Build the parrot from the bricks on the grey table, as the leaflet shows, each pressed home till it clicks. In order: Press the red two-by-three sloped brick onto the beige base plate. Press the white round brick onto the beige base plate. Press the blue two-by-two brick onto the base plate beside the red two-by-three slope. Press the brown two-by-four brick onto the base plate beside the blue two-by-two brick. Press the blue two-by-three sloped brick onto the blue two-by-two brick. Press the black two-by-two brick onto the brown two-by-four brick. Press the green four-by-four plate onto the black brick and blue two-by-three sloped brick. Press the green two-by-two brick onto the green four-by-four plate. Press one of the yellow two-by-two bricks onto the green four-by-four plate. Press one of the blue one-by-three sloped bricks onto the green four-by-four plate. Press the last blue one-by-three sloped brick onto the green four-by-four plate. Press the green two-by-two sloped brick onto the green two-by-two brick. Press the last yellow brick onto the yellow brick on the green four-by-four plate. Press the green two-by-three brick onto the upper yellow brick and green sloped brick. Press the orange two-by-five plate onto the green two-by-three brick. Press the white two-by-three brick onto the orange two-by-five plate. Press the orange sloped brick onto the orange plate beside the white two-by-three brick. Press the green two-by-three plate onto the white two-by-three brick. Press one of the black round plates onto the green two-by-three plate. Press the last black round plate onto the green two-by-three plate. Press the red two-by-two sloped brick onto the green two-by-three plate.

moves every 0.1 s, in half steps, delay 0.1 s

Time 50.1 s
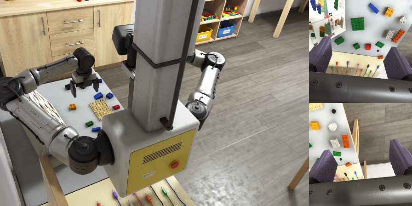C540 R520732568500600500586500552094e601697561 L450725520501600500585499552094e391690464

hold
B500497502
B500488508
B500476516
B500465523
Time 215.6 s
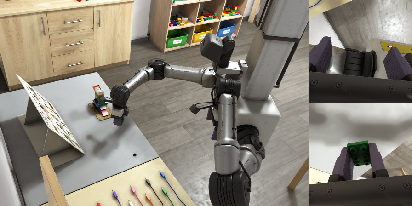C540 R487773532500600499532501595031e536732597 L583693443500600500497500600094e578677368

R435454603502546499500e510468531
R434454601503546501500
R434454601501548502500
R434458601500546500500
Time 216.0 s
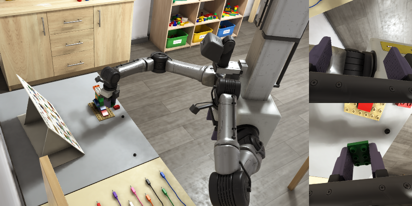C540 R473763554500600500562500578031e538726602 L583693443500600499497501600094e578677368

R438462593500542500500
R445472584503538501500
R455482567503532501500
R468494549501522502500
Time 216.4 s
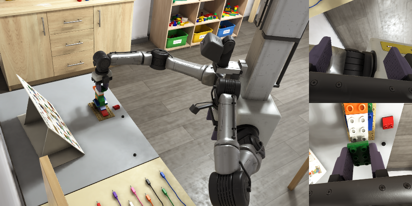C540 R461756572501600500582500557031e537721601 L583693443500600500497500600094e578677368

R482508526501512502500
R492516507
R499520498
R501516497
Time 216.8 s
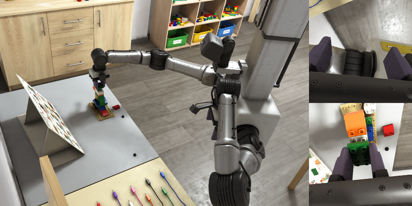C540 R459759575500600500585500553031e536722600 L583693443500600499497501600094e578677368

R500512500
R500508500
hold
hold
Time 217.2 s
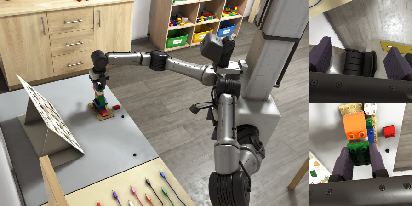C540 R459761575500600500585500553031e536723600 L583693443500600499497501600094e578677368

hold
R499502498
R501504497
R501508497
R500510500
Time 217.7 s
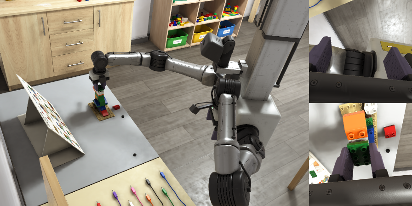C540 R459761575500600500585500553031e536724600 L583693443500600499497501600094e578677368

R500512500
R500516500
R501522502
R501526502
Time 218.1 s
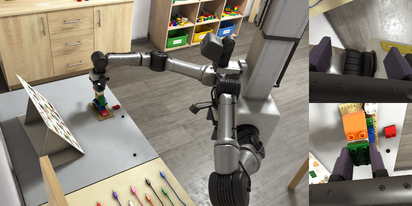C540 R459762575500600499585500553031e536724600 L582693443500600500497500600094e578677368

R503528501
hold
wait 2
R503514501
R503504501502500499510e501490502
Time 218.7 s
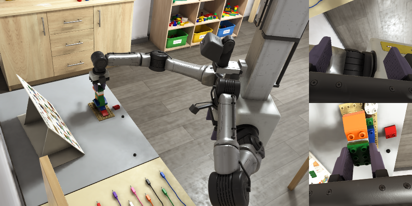C540 R459762575500600499585500553031e536724600 L582693443500600500497500600094e578677368

R503502501e501490502
Re500500500
hold
hold
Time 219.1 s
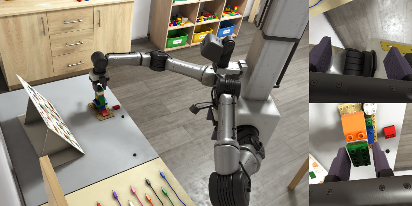C540 R459762575500600500585500553041e536723600 L583692443500600500497500600094e578677368

R497498499
R496498501500500500460
hold
hold
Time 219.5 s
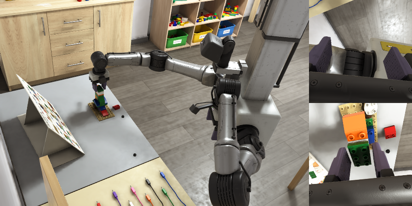C540 R459762575500600500585500553041e536723600 L583693443500600499497501600094e578677368

hold
hold
hold
hold
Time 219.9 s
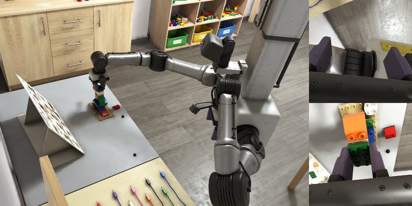C540 R459762575500600500585500553031e536723600 L583693443500600499497501600094e578677368

hold
R500496500
R501496502
hold
R501504502
R500506500
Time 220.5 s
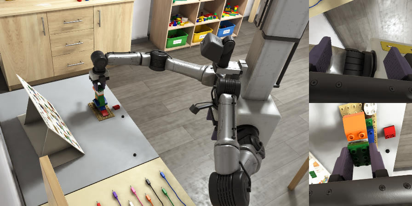C540 R459761575500600500585500553031e536723600 L583693443500600500497500600094e578677368

R499508498
R499510498
R500514500
R500520500
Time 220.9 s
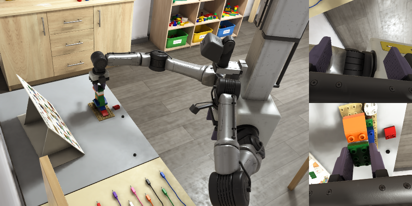C540 R459762575500600500585500553031e536723600 L583693443500600500497500600094e578677368

R502524499500502500500
R502524499
hold
hold
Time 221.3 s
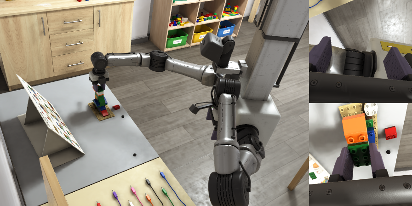C540 R458763575500600500585500553031e536724600 L582693443500600500497500600094e578677368

R502510499500500500511
R502504499
R502502499
hold
hold
